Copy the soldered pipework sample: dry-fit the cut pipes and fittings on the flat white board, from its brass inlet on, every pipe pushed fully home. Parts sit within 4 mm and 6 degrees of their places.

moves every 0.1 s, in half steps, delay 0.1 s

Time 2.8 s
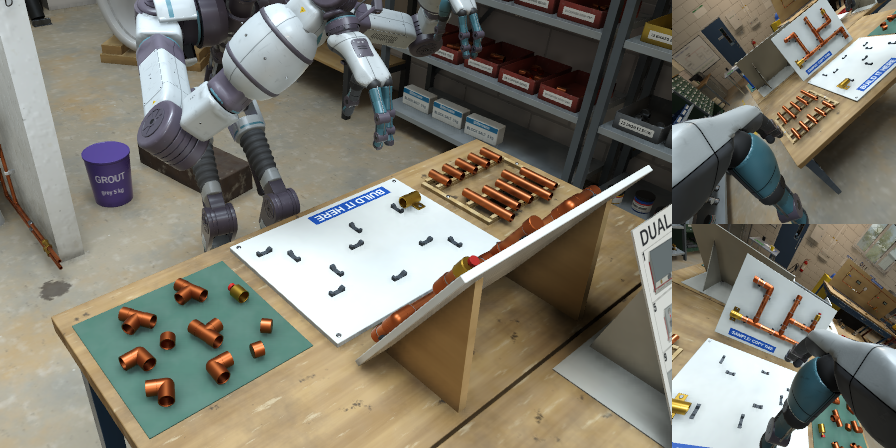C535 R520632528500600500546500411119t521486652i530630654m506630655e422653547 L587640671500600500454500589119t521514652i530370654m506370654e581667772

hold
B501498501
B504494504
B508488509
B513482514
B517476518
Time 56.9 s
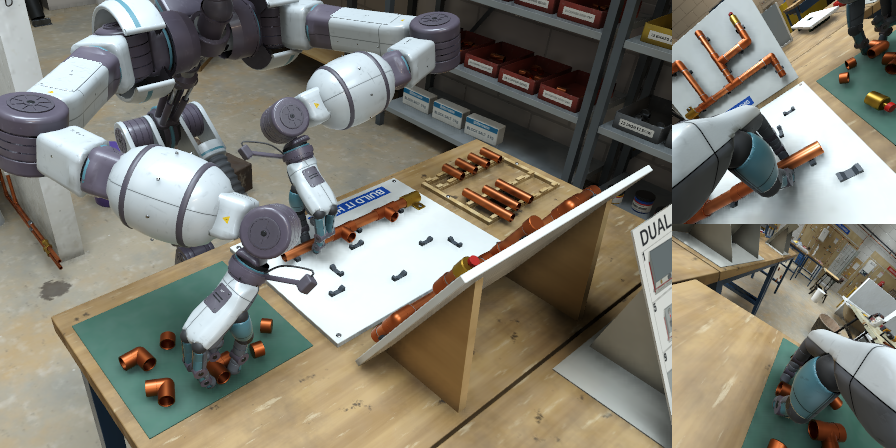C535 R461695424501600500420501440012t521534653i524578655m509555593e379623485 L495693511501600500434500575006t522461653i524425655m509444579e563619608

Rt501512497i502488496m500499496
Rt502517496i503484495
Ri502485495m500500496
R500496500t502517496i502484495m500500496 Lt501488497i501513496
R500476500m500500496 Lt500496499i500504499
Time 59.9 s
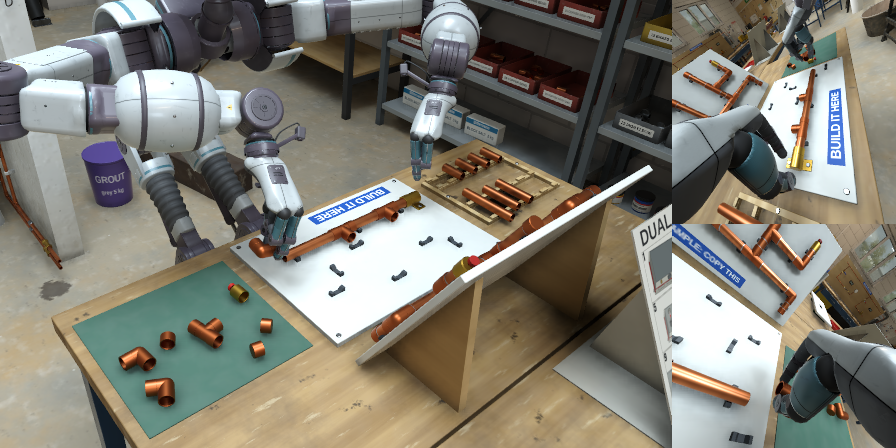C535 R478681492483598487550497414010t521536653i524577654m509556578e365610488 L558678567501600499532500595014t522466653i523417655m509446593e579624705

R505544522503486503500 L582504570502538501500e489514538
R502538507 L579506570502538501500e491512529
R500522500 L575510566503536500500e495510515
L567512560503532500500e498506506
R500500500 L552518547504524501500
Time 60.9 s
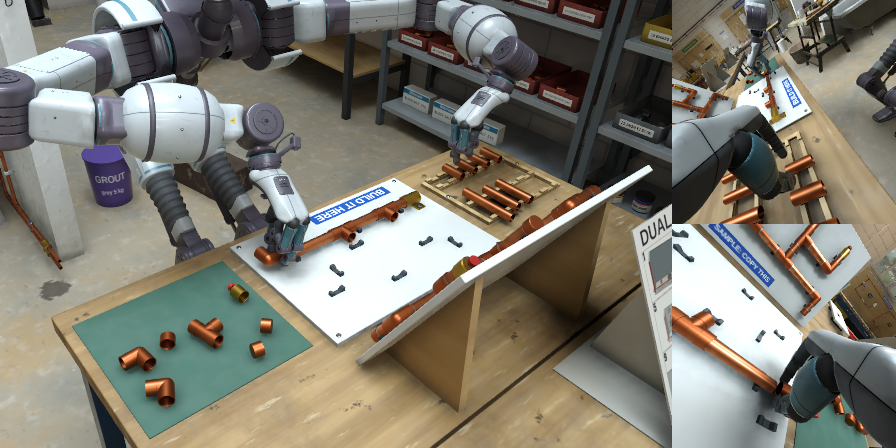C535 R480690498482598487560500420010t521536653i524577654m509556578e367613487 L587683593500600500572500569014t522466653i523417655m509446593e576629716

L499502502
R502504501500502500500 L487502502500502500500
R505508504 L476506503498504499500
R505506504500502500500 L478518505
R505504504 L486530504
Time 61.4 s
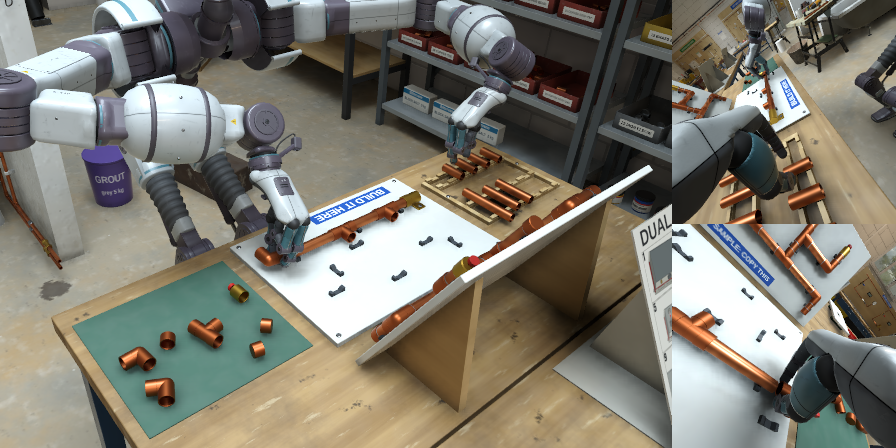C535 R480691498482598487559500419010t521536653i524577654m509556578e368613487 L584683593500600500573500568014t522466653i523417655m509446593e576629716

R505502504 L496536502
R505500504 L500536500
R503500503 L500532500
R502502501 L499528502
R502504501 L499516502
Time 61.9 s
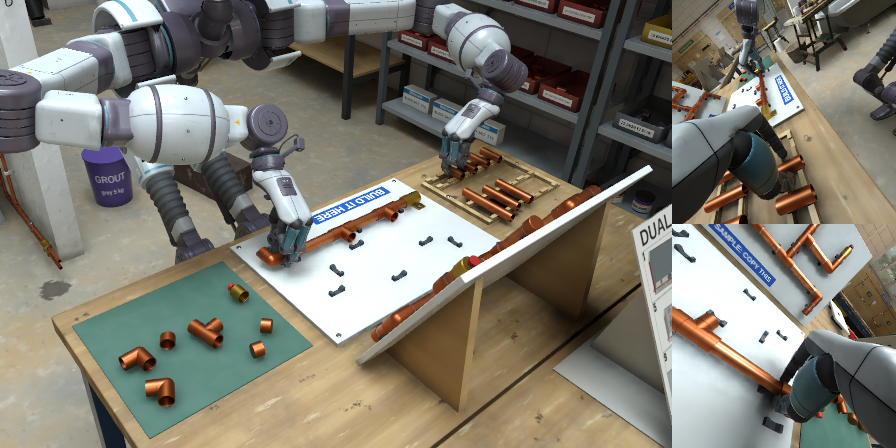C535 R481692499482598487559500419010t521536653i524577654m509556578e369613487 L582692594500600500573500568014t522466653i523417655m509446593e575631717

R503502503 L500506500501500498500
R503500503503500497500
R503500503505500494500
hold
hold
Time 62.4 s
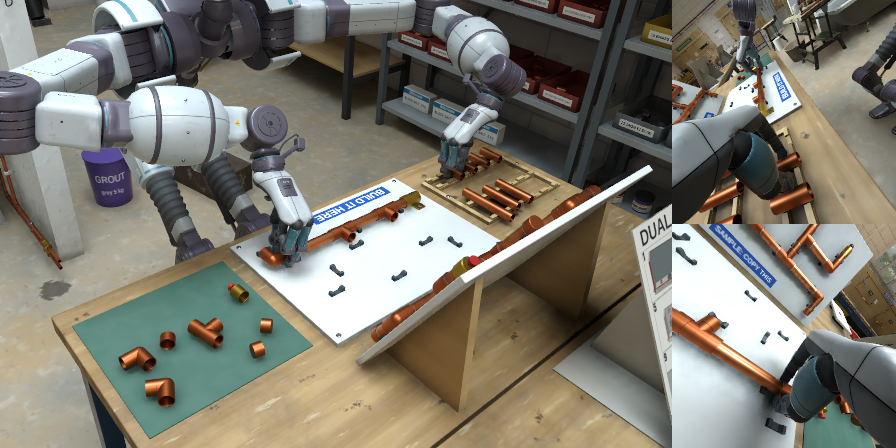C535 R482692500484598489559500419010t521536653i524577655m509556578e369614487 L582694594501600500573499568014t522466653i523417655m509446593e576632717

hold
R502500501506500490500 L501498498t499499500i500504499
R502500504510500482500 L501498498499502502500t500496500i501507499
R500500503511500481500 Lt500496500i501506500
R503500503511500483500 Lt500496500
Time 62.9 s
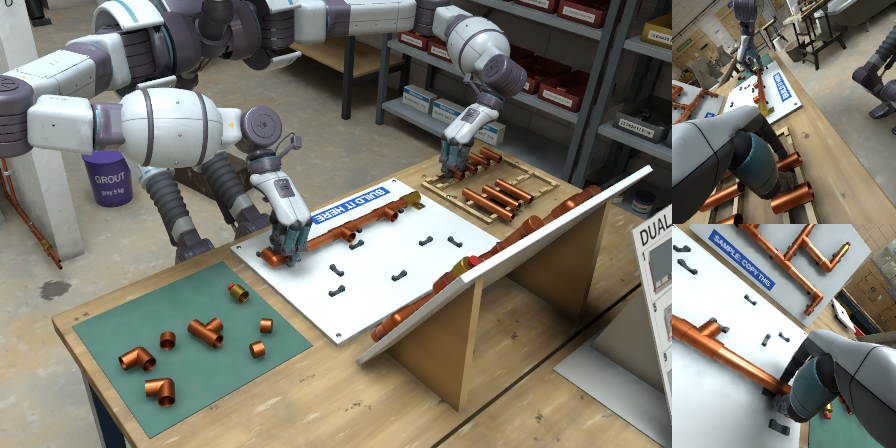C535 R483692500493600493559499419010t521536653i524577655m509556578e362618487 L582694594500600500574500568010t522464653i524422655m509446593e576632716

R506500502510500488500 L500500500t500501500i500499500
R506500502508500491500e482502503 Lt500495499i500506498m500500498
R505500504 Lt501488497i502512496m500501496
R503500503 Lt501483495i502516495
Lm500500496
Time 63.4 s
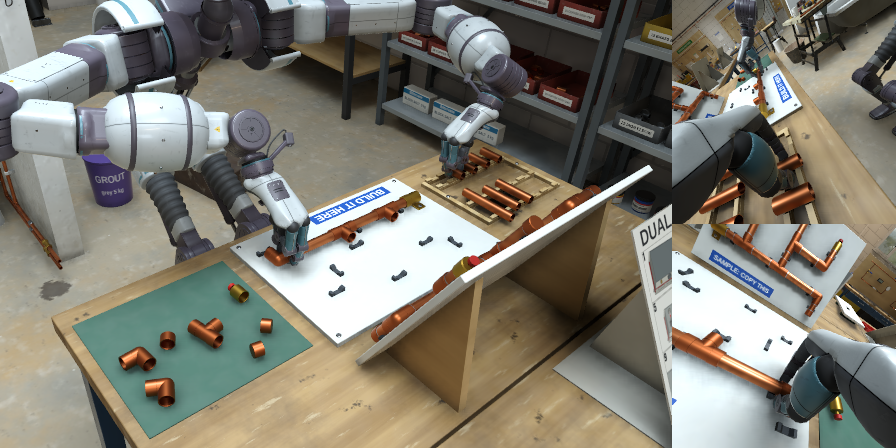C535 R484692501501600500559499419010t521536653i524577655m509556578e359619488 L582694594500600500574500568006t522462653i524425654m509446590e576632716

R502500501t503517495i502485495 Lt502484495i503516495m500500496
Lm500500496
Lm500500496
Rt503512497i502488497 L500498500m500500496
Rt501504499i501496499 L500478500
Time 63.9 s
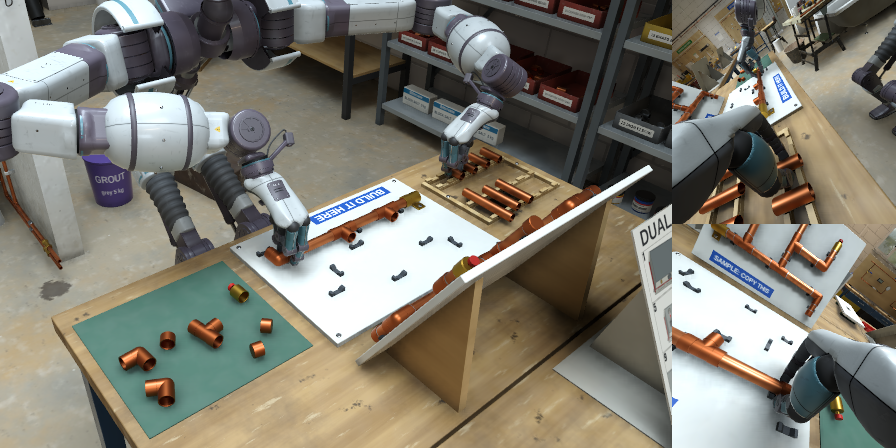C535 R484693501501600500559499419010t521537653i524577655m509556578e359619488 L582694593500600500574500568005t521461653i525425654m509446584e576632716

Rt500499500i500500499 L497456497m500500496e500484500
Ri500500499 L477440483e503478490
Rt500499500i500501500 L455436467502500501500
L432452450503500503500m500498499
R500498500t501497500i500502500 L420472440503500503500
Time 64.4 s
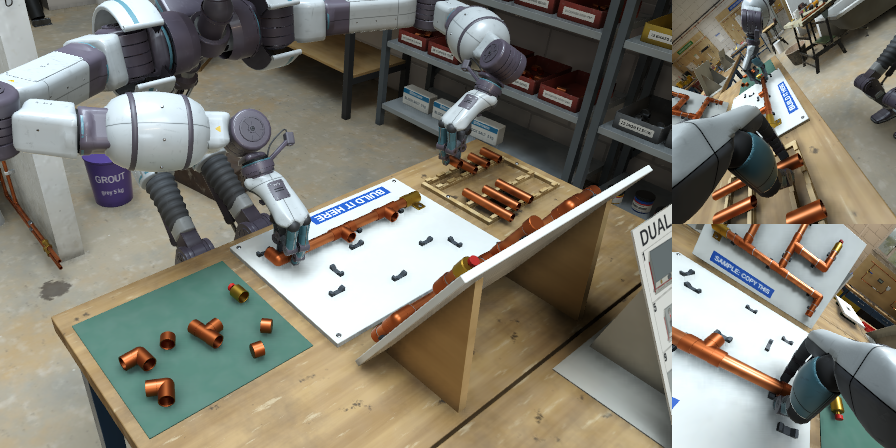C535 R485692502501600500559499419013t521535653i523579654m509556578e359619488 L578682590500600500574500568005t521461653i525425654m509446580e576628714

R500478500t501493500i499507500m500499504 L414488434503500503500e517486443
R497456495i499507500m500499507 L411492435503500503500e516484438
R480444477500502500500t500497500m500500507 L410496436503500503500e516488432
R460444458500506500500m499500507e447484516 L410498436502500504500e514494431
R443458438500510500500t500501500m499500507e428494520 L410498433502500504500e513492427
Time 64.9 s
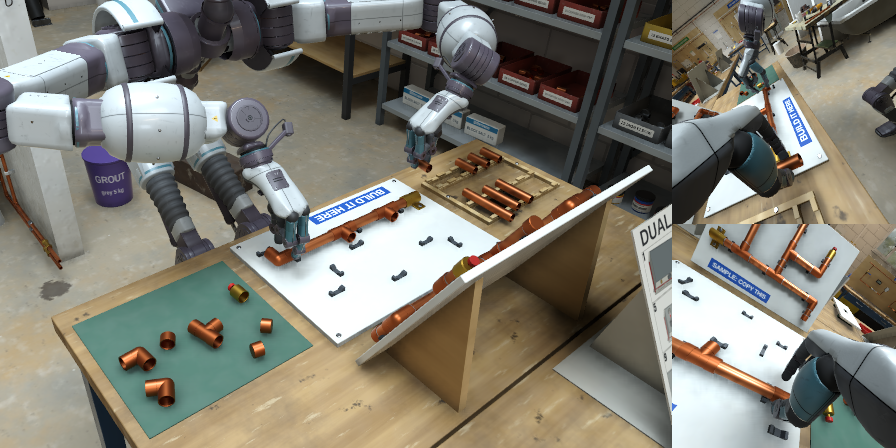C535 R483685500501600500558499419022t522528653i523586655m509555585e356616489 L555678574499600504574498568006t521461653i525425654m509444579e581625699

R433472424500512500500m500500503e424504522 L412498433e511490425
R427490419502514501500m500500503e421516525 L411502435502500501500e508490420
R427496419500514500500e426514529 L411502435502500504500e505488420
R427498419500512500500e431516528 L411500435502500504500e502486412
R428500421500512500500m500499502e436518529 L413500436502500504500e497486411
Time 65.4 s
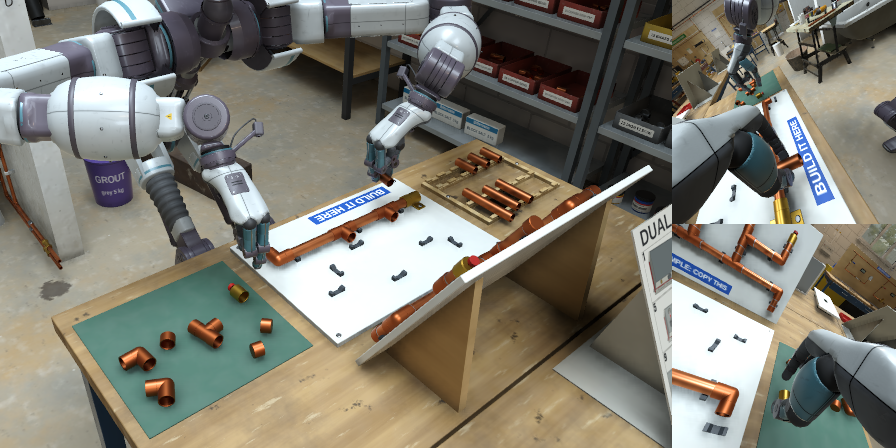C535 R466678481501600500549500413021t522529653i523587655m509555591e336617495 L531678557496600507574498568006t521461653i525425654m509444579e583622678

R427500419500512500500e441518529 L412498433t504485496m500500499e494488411
R426502421499512502500e447516528 L412500433500500503500e490490407
R426504421499514502500e451516527 L411500435503500503500e485488403
R430506422500514500500e458516525 L411500435e481486405
R435508426500512500500e463516521 L411500435500500503500e475490403
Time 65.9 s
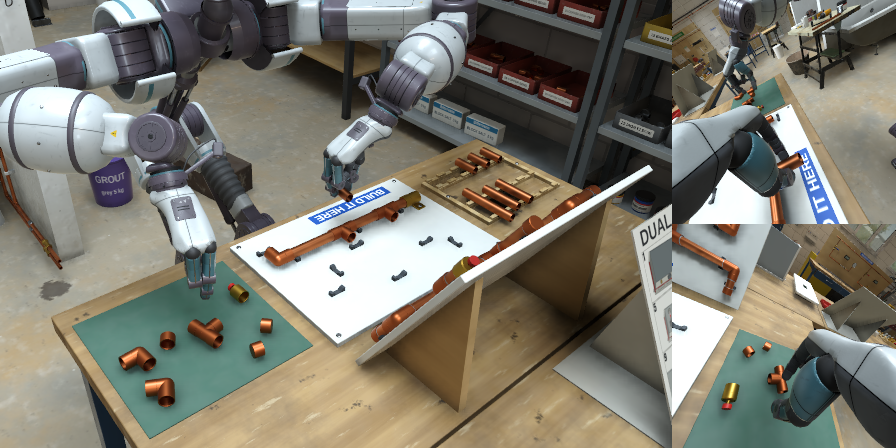C535 R446679460501600500539500408021t522529653i523587655m509554593e321622503 L508678540494599509574498567006t523461653i525425654m509444578e581618652

R438514434497510500500e470514519 L413500436502500504500e471490404
R453520450497508500500 L414502434e467488406
R470524467 L413504436500498503500e461496404
R486516486500502500500 L413510436500498503500e457498406
L417516437503500503500e454502409
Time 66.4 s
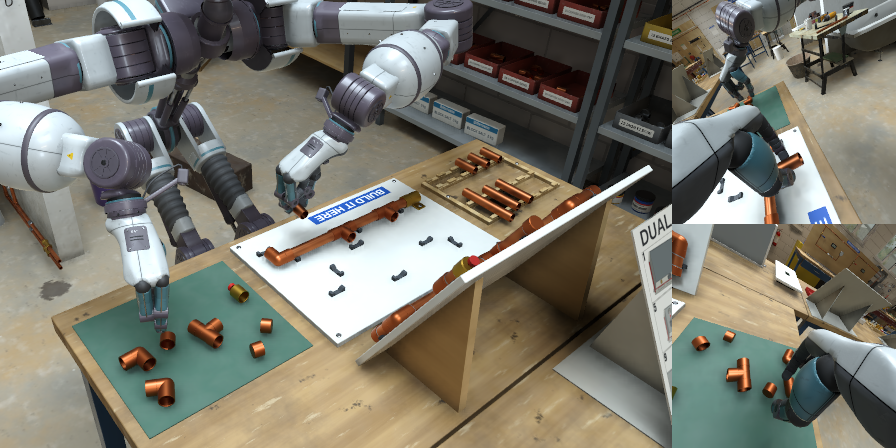C535 R433683444501600500532500405021t522529653i523587655m509554593e314626507 L484679523492599512574498568006t523461653i525425654m509444578e572615626

L431530449e462508428
L450544463e472522447
L477546481e486526473
L494540495e500522494
L503520500e502508501
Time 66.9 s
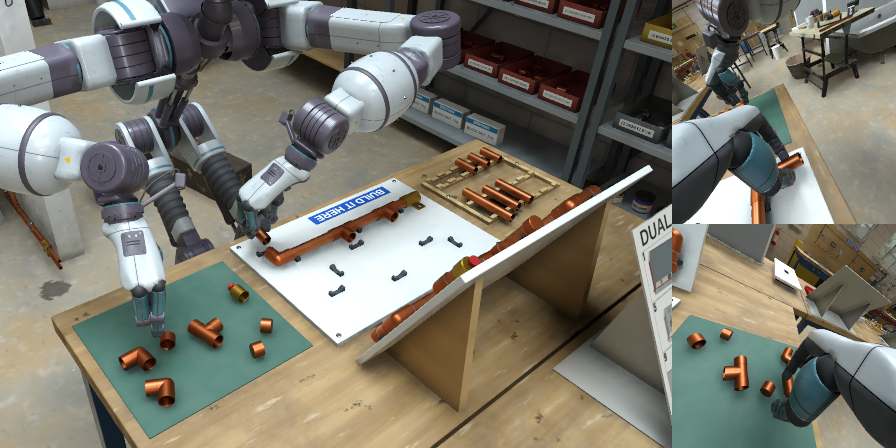C535 R432684444501600500531500405021t522529653i523587655m509554593e313626507 L467688511491599514574497567006t523461653i525425654m509444578e563619608

Le502506501
hold
hold
R514502496500498500500 L503508497497500500500
R525506492499496502500 L504516493496500499500
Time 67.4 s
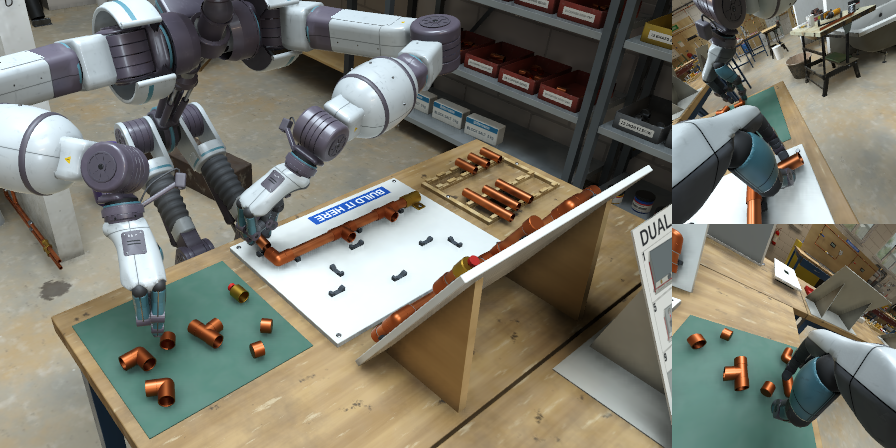C535 R432684444501600500531500405021t522529653i523587655m509554593e313626507 L468690511491599513574498568006t523461653i525425654m509444578e564620608

R525518492499496502500 L506516492
R517528496 L505508494498500499500
R504534498 L504502495e498494499
R500536500 L503500497
R500534500 L503498497
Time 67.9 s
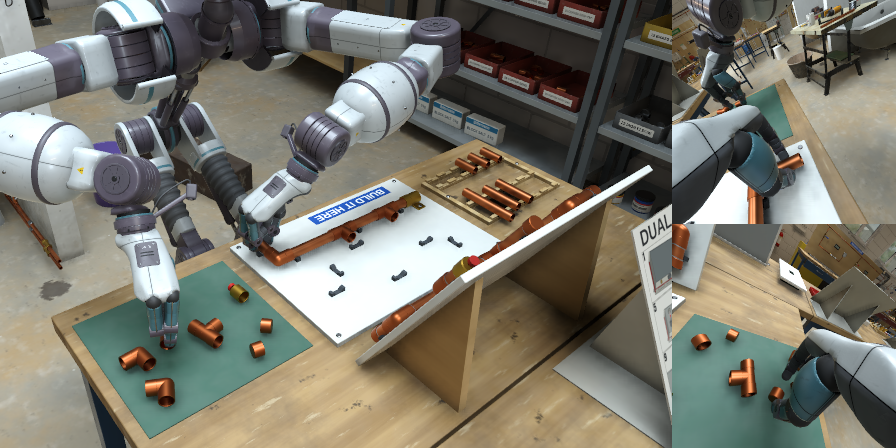C535 R436689443500600500533500406021t522529653i523587655m509554593e318626505 L469693509491599511574499568006t523461653i525425654m509444578e564621608

R500530500 L503498497
R500518500 L504496495
L503496497498500499500
L504498495495500496500
L505500494495500496500
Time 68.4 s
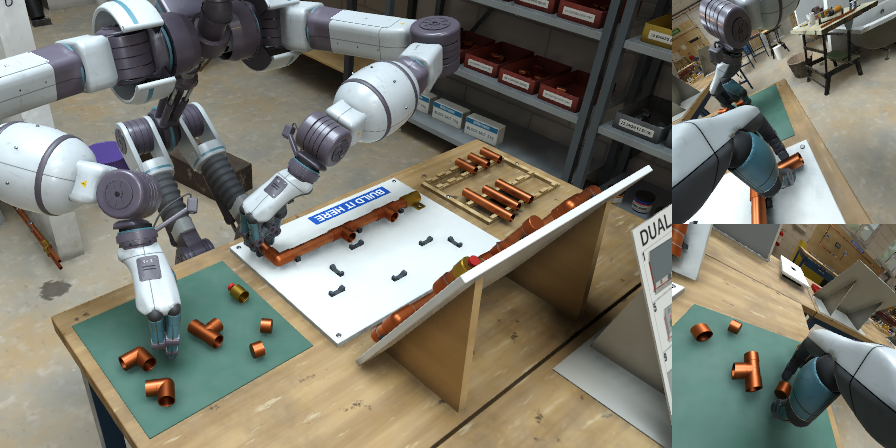C535 R436695442500600500533500406021t522529653i523587655m509554593e318627504 L469692509492599511574499568006t523461653i525425654m509444578e563621608

L504502495497500497500t501484496
hold
hold
hold
hold
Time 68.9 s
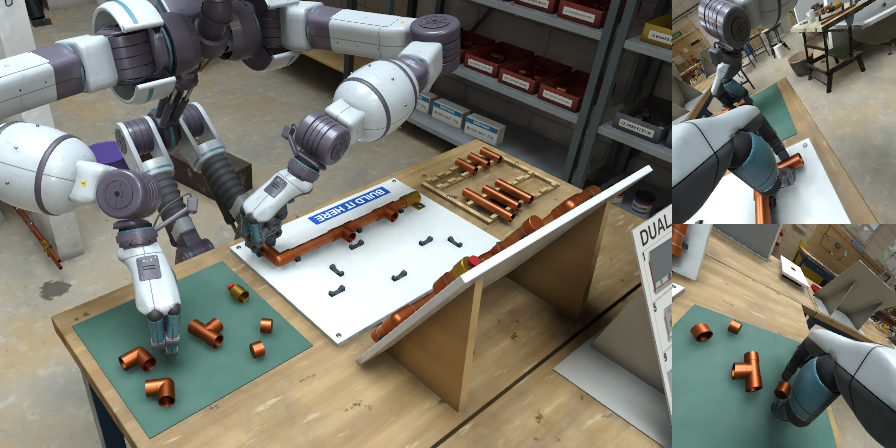C535 R436695442500600500533500406021t522529653i523587655m509554593e318627504 L470692508494599509574499568006t523461653i525425654m509444578e563620608

Rt500501500i500498500 Lt501489497i501511497
Rt500504500i500495500 Lt500497499i500503499
Lt500501500i500499500
Rt500504500i501495500
Rt500503500i501495500 Lt500501500
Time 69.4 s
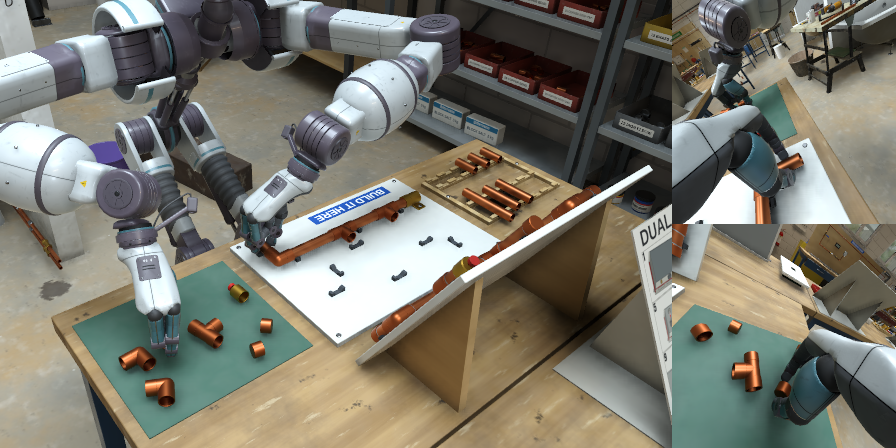C535 R436695443500600500533500406015t522532653i523583655m509554593e318627504 L470692508494599508574499568008t523462653i524423655m509444578e563620608

Rt500503500i501495500 Li500499500
Rt499503500i500495500 Lt500503500i500497500
Rt499503500i500496500 Lt500506500i499494500m500501505
Rt499503500i500496500 Li499494500m500502509
Rt500504500i500495500 Lt499503500m500501510
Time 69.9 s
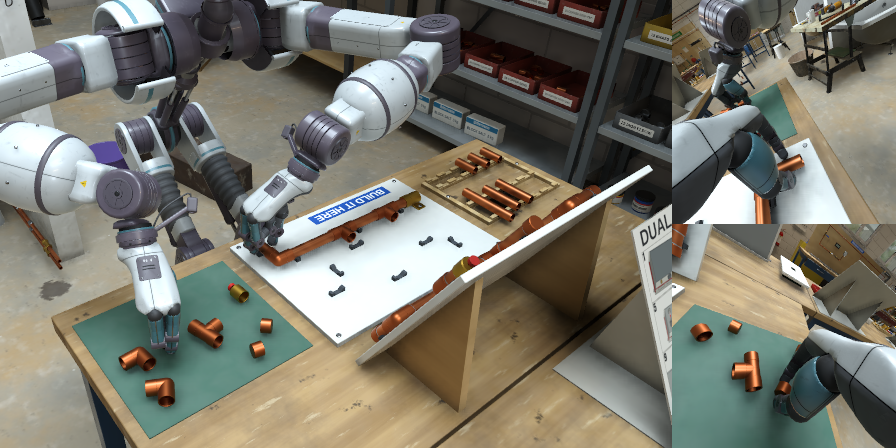C535 R436695443500600500533500406008t521537653i524576655m509554593e318627504 L470692508494599508574499568015t522467653i524419655m509445581e563620608

Rt500504500i500495500 Li499498500m499500508
Rt500504500i500495500 Lm499500506
Rt500504500i501495500 Lm500500503
Rt501500500i500498500 Lm500500502
Rt501506498i501493497m500500498
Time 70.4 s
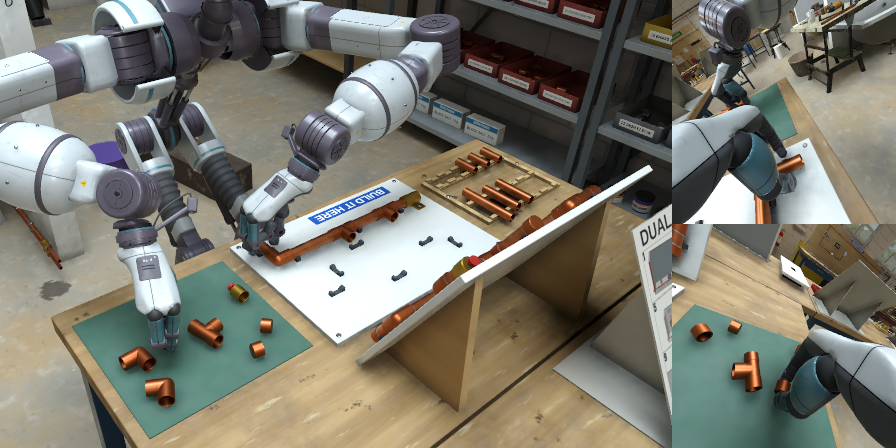C535 R436695443500600500533500406001t521540653i524570656m509554593e318627504 L470692508494599508574499568017t522469653i523416655m509446592e563620608

Rt501513496i502487495m500499496
Rt502518494i503484493 L496502505498500499500
Ri503485494m500500496 L486502520495500496500
Ri503484494m500500496 L473502535491500492500e501466508
Rm500500496 L465502544488500490500e499456510
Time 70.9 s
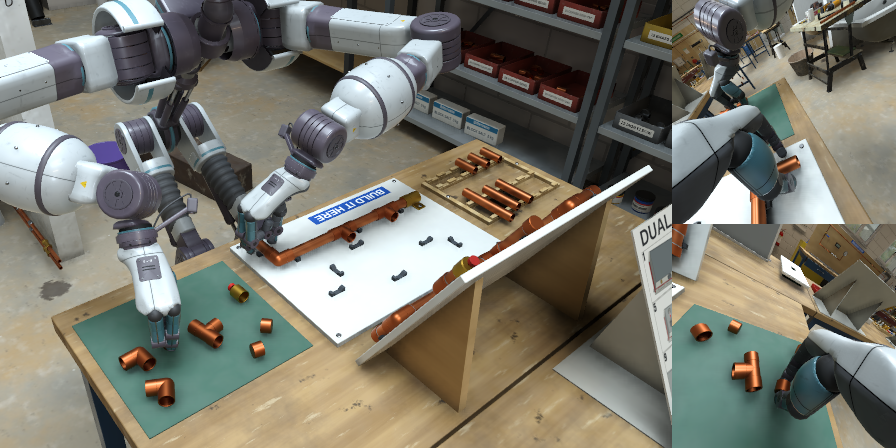C535 R437695442500600500533500406000t522543652i525569655m509554587e318627504 L468693511497600505574499568017t522469653i523416655m508446592e564617609

Rm500500496 L468502541489500491500e498456509
L482502524494500495500
Rm500500496 L495502509
hold
Rm500501497
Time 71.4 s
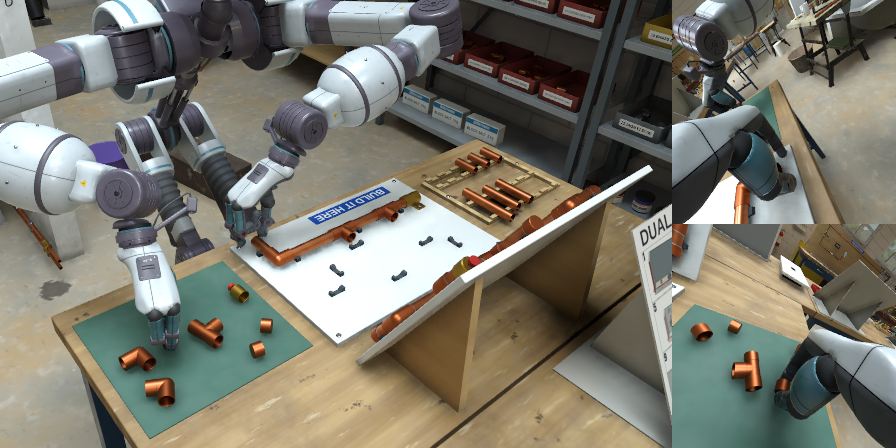C535 R436695443500600500533500406000t522543652i525569655m509554582e318627504 L464693516501600500574499568017t522469653i523416655m508446592e563611610

Lt500497500i500502500
Lt500494500i500505500
Rm500501498
Lt500495500i501505500
Lt500496500i501505500
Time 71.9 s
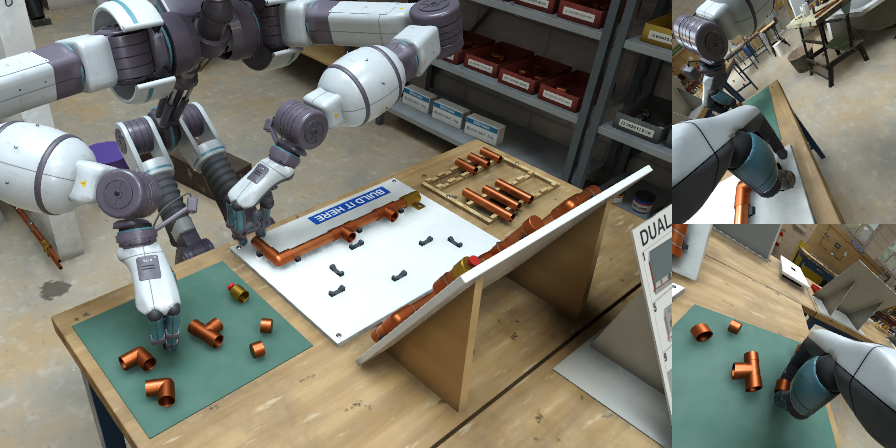C535 R436695443500600500533500406000t522543652i525569655m509555579e318627504 L464693516501600500574499568010t522463653i523420655m508446592e563611610

Lt499500500i500501500
Lt500495499i500506499m500500499
Lt500499500i500502500m500499500
Lt500496499i500504499
Lt500491498i501508498m500500497
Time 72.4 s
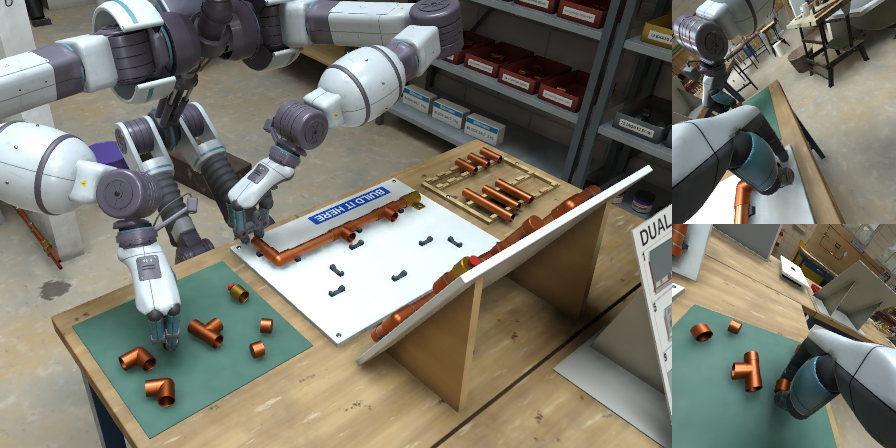C535 R436695443500600500533500406000t522543652i525569655m509555578e318627504 L464693516501600500574499568003t522459653i524426655m508446592e563611610

L501500498t500499500i500501500m500500501
L505500491t500497499i500503499m500500499
L509500487t500505501i499494501m500500502
L508500488
L506500492
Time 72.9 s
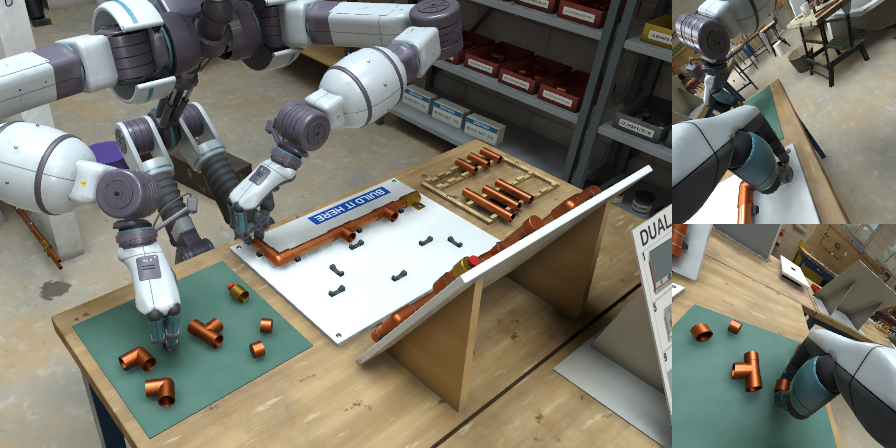C535 R436695442500600500533500406000t522543652i525569655m509555578e318627504 L465693514501600500574499568001t522457653i524426654m508446592e563612610

L504500495i500499501
L503500497t500498500i500501500
L503500497t501494499i501505499m500500497
Lt500501500i500499500m500500501
Li500498501m500500501
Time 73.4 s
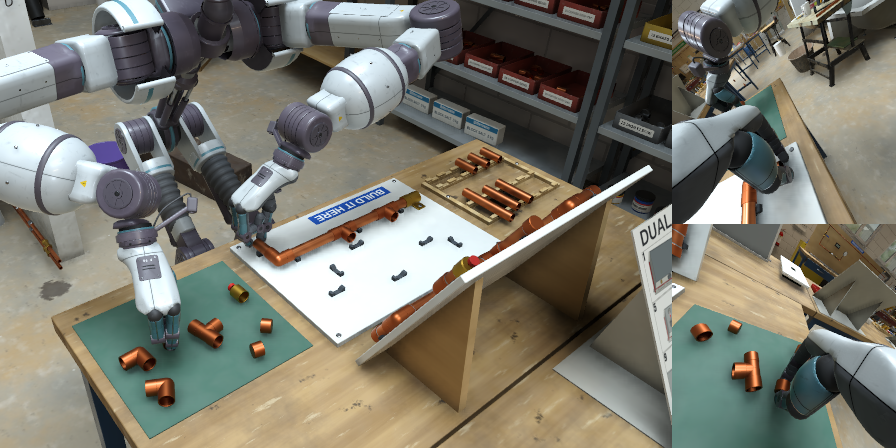C535 R436695443500600500533500406000t522543652i525569655m509555578e318627504 L466693513501600500574499568000t522456652i524428654m508446591e563612610

Lt499504501
hold
Lt500500501
R500494500 Lt500501500i499499500
R500476500 L499498502t500504500i499495500
R502454504500496500500 L497490503t500507499i499493499
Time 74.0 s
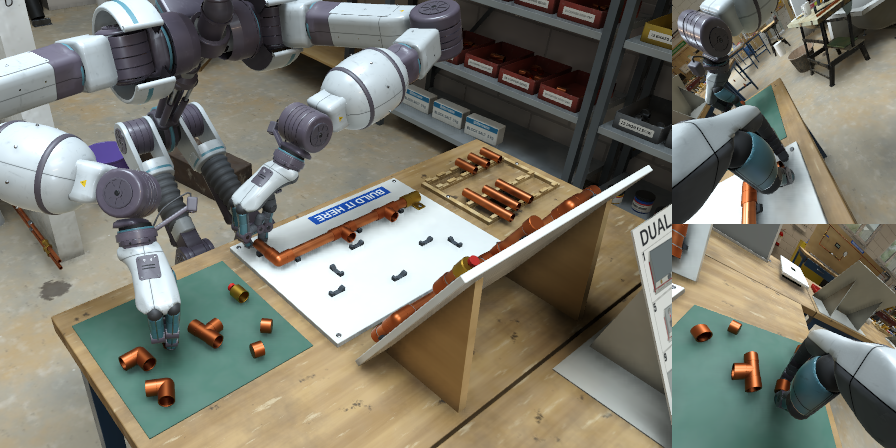C535 R436694443500600500533500406000t522543652i525569655m509555578e318627504 L466693513501600500574499568005t521460654i524424655m508446593e563613610

R507440519500486500500 L497472503t500506500
R514440533502476501500e489486507 L503454505e504472514
R518458544504468501500e489490507 L526444519e517470536
R519472548504462501500t503515496e491494508 L551444533e527478560
R520486551504462501500e492498506 L572462548e541496582
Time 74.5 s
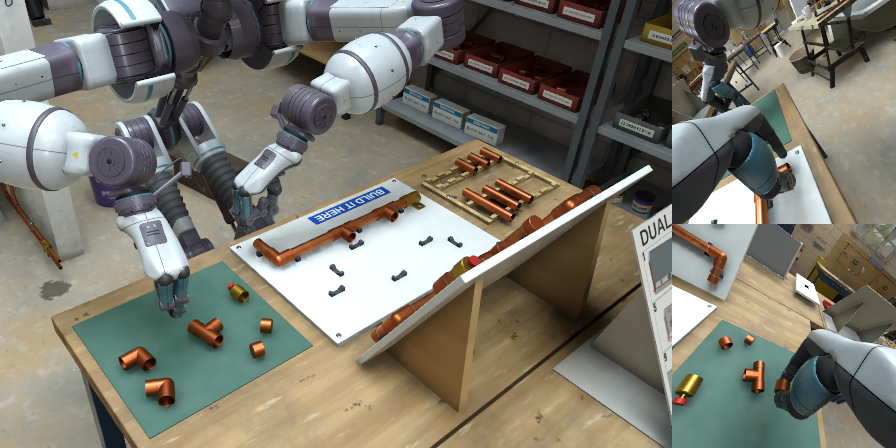C535 R439681451499600501554501416000t522542652i525569655m509555578e315625506 L470682517501600500574499568015t521467653i523418654m509445593e566607617

R522488551504462501500 L585478554e544504590
R522494551504462501500 L590490558e545516596
R521494549504462501500 L590494558e539516599
R520496551506462500500 L591500559e538520598
R520498551506462500500 L591500559502498501500e530518597
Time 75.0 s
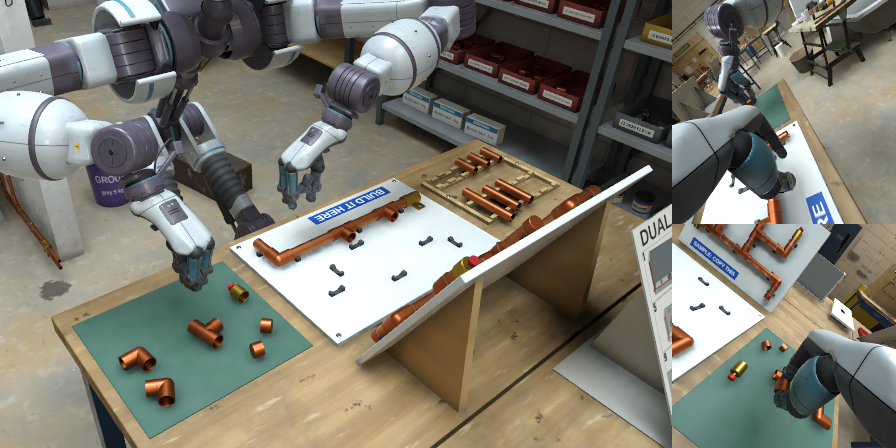C535 R445678465497600503579504439000t522542653i525569655m509555578e314624507 L494678532501600499574500568015t521467653i523418654m509446593e577610642

R521502549506462500500 L590504561e525520597
R522500551506462500500 L590500558
R521502552506462500500 L591502559
R521502549506462500500 L591502559501500498500e510520590
R521500549506462500500 L590500558e506512589
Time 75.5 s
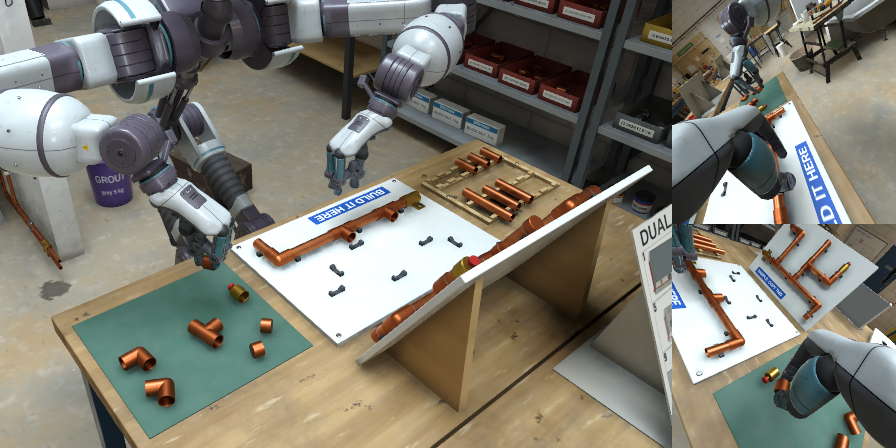C535 R450678477496600505594505466000t522542653i525569655m509555578e315624506 L515678546500600499573501568015t521467653i523418654m509446593e582616663

R520500551506462500500 L590502558e501512582
R520502551506462500500 L591502559
R522502551506462500500 L591500559
R522506551507462501500 L591504559503498500500
R521502549507462501500 L591500557e491508569
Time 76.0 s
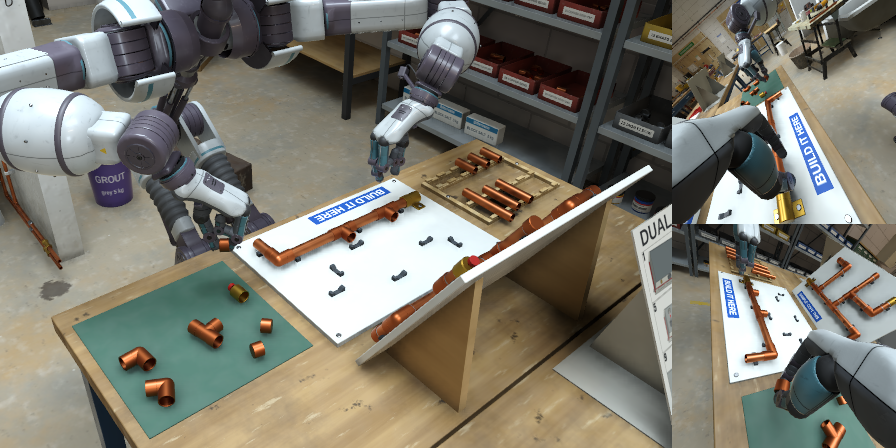C535 R455678490494600507600506501000t522542653i525569655m509555578e320622503 L539678562500600499573501568015t521467653i523418654m509446593e582621687

R521504549508462499500 L590500558e490508565
R521504549507462498500 L590498558e489508556
R521506549507462498500 L590498558e488508558
R520508551507462498500e540494481 L591500559e487508552
R520514551507462498500e545492478 L591502559e488508542
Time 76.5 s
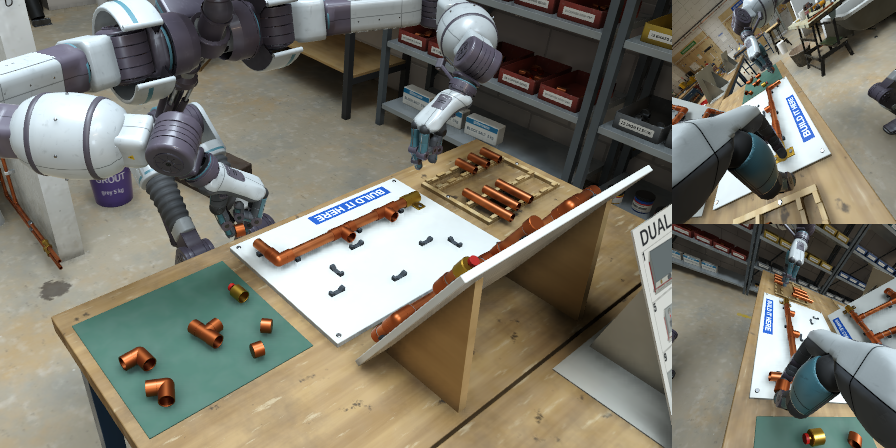C535 R460679504493599509593504535000t522542653i525569655m509555578e329623498 L563678578500600499572500569015t521467653i523418654m509446593e579624704

R522518548506464500500e547500479 L590502558e489506538
R517532541506470500500e542510481 L590502558e489508535
R512542532506476500500 L588504557e490506531
R506542518 L582508552
R502536507 L573512547503498500500
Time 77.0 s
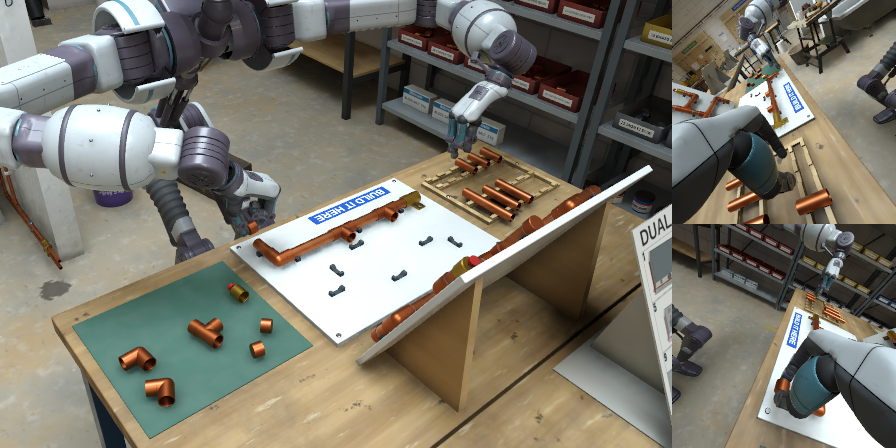C535 R465687514491599511580501560000t522542653i525569655m509555578e339623493 L587679593500600499572501569015t521467653i523418654m509446593e576626715

R500520500 L554518535
R498508499 L536520523
L518514510
hold
L500500500
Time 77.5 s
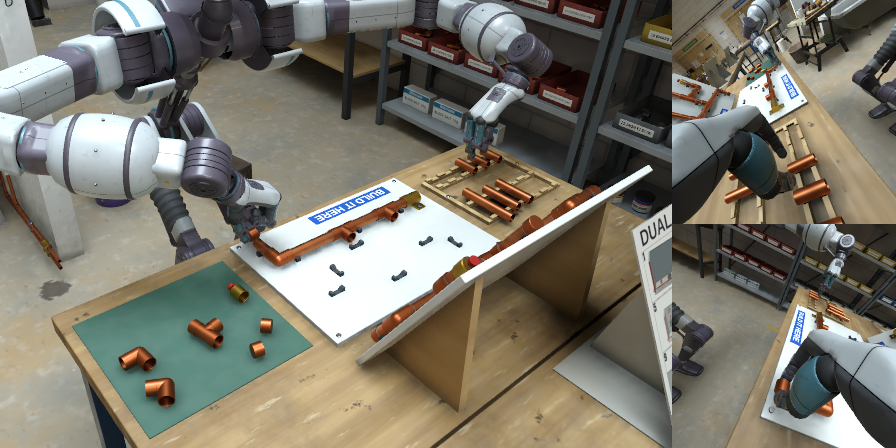C535 R465691515491599512580501560000t522542653i525569655m509555578e340625493 L597683600500600500572500569015t521467653i523418654m509445593e575628718

hold
R501500498 L497500500
R505502494502504501500 L485502503498502499500
R506506490502506504500 L476506503
R505506491 L479518503500502500500
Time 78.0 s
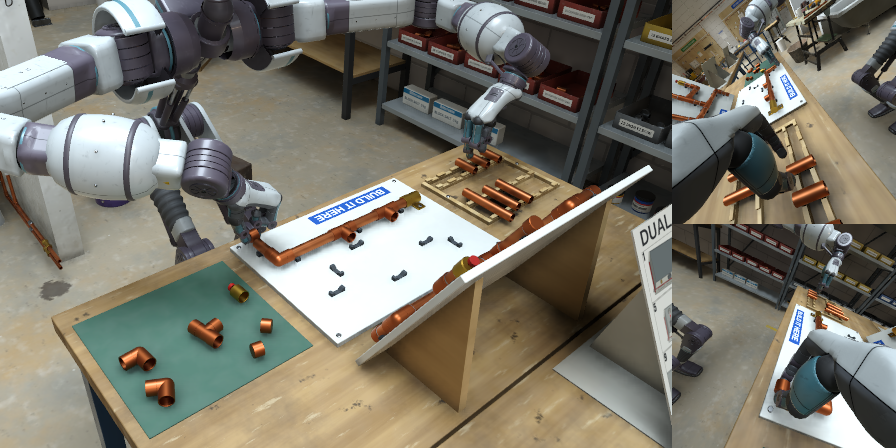C535 R465691514490599512581501558000t522542653i525569655m509555578e340625493 L595683600501600500573500569015t521467653i523418654m509446593e575628718

R505504494 L486528501
R504502495 L494536500
R504500495 L500536500e500502500
R503500497 L500534500e500500500
R503502497 L500526500
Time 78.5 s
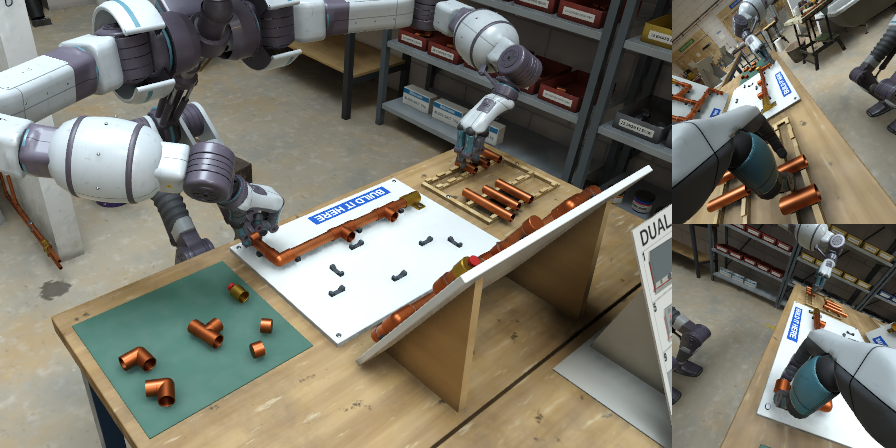C535 R466692513489599513582502558000t523542653i525569655m509555578e342625492 L593691601500600500573500568015t521467653i523418654m509446593e574629719

R503504497 L500516500
R504502495
R505502494495502496500
R505502494494502495500
R503500497495500496500
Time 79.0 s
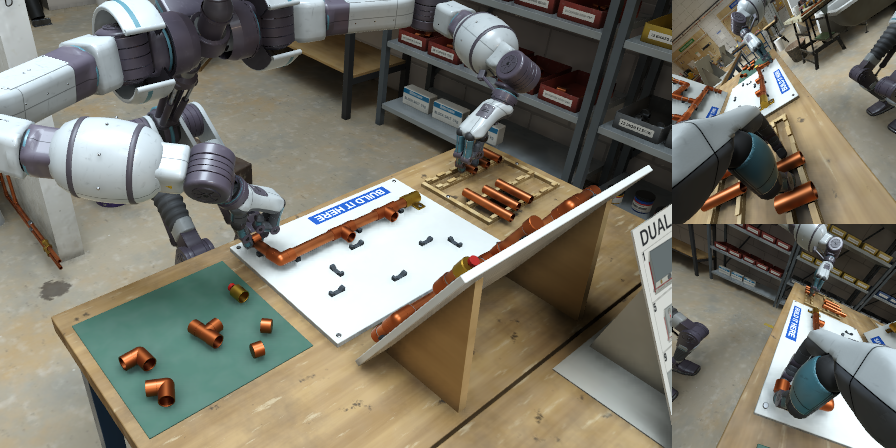C535 R467692512491599511582501557000t523542653i525569655m509555578e342626492 L593694601500600500573500568015t521467653i523418654m509446593e574630719

hold
hold
hold
hold
R498500499
R496500505t500516495
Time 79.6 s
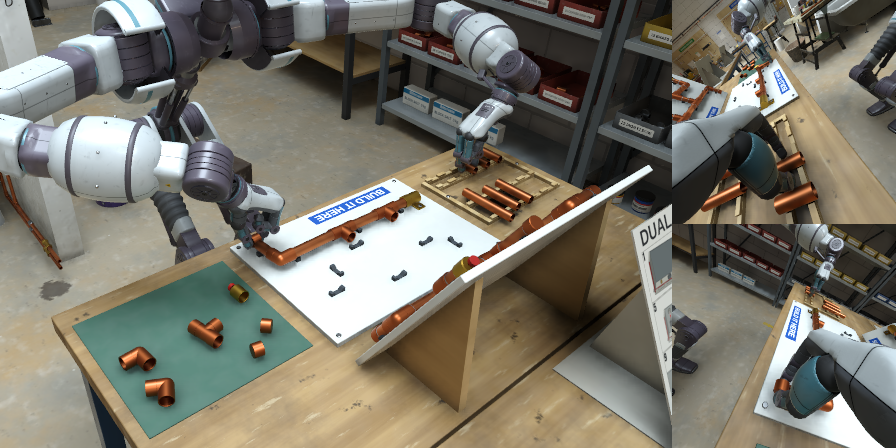C535 R467692512492599510582501557000t523542653i525568655m509555578e341626493 L593694601500600500573500568015t521467653i523418654m509445593e574630719

R492500509
R491498511
R491490511
R491482508
R490468499500504500500e484484507
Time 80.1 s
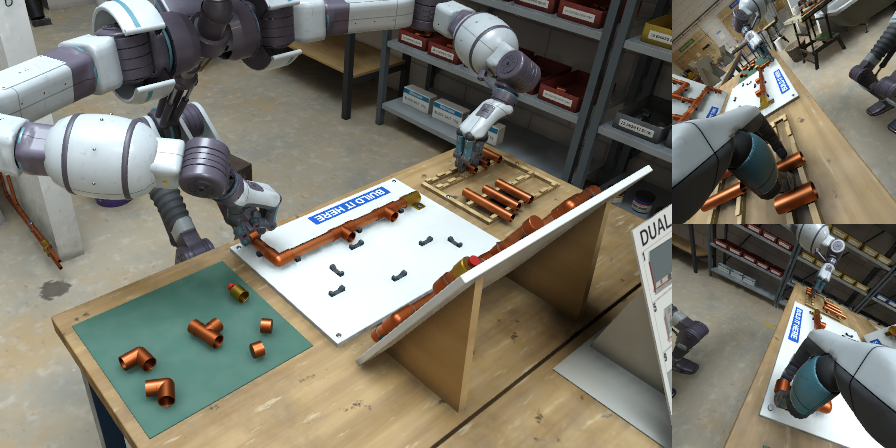C535 R465691514492599509582501557000t522542653i525569655m509555578e339626493 L593694600500600500573500568015t521467653i523418654m509446593e574630719

R487456484499512502500
R479462463496522502500
R466476447494532500500
R460488439494538500500
R461492438493538502500
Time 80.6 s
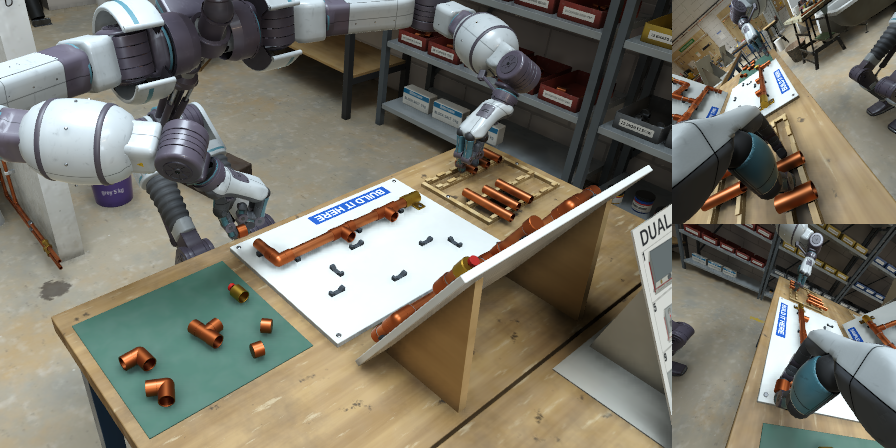C535 R458683504493599508593503537000t522542653i525569655m509555578e327624499 L593694600500600500573500568015t521467653i523418654m509446593e575630719

R464496438493538502500e450500525
R464498438492538501500e451502529
R461500438492538501500e451506529
R460502439493538499500
R461506438493538499500
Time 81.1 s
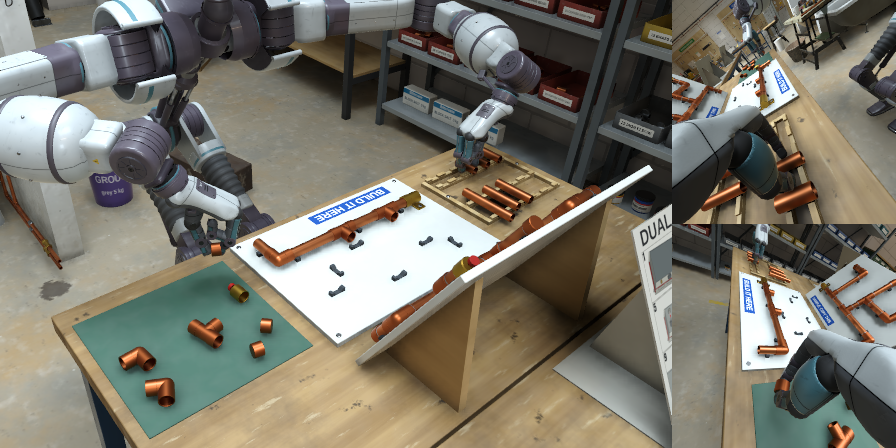C535 R449682489494600505600505506000t522542653i525569655m509555578e317625505 L593694601500600500573500568015t521467653i523418654m509446593e574630719

R463512439493538499500
R466520445493536499500
R472528453493530499500
R481534470494518500500
R492536488
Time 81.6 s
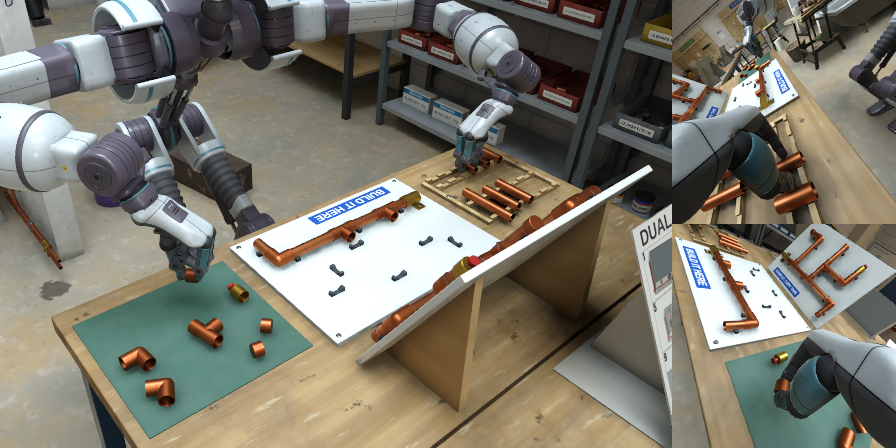C535 R440687474496600501597504475000t522542653i525569655m509555578e309628511 L593694601500600500573500568015t521467653i523418654m509446593e574630719

R498524499
R500508500500500500500
R500500500
hold
R502502501 Lt500497500
R500508503 Lt500493500i500503501
